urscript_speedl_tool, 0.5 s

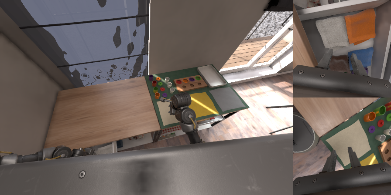R 164 656 325, -6 97 24, 9 -23 97, 33. L -381 863 35, 0 100 0, -14 0 -99, 51. Base. Head -6 57. Camera 1588, 0 84 54, 100 0 0

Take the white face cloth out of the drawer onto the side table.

speedl(in_tool([0.000, 0.000, 0.000, 0.00, 0.00, 0.00]), a=5) # right
rq_move(179) # right
speedl(in_tool([-0.017, -0.005, 0.058, 0.00, -0.01, -0.64]), a=5) # left
rq_move(127) # left
set_base([0.000, 0.000, 0.000])
set_head([0.00, 0.00])
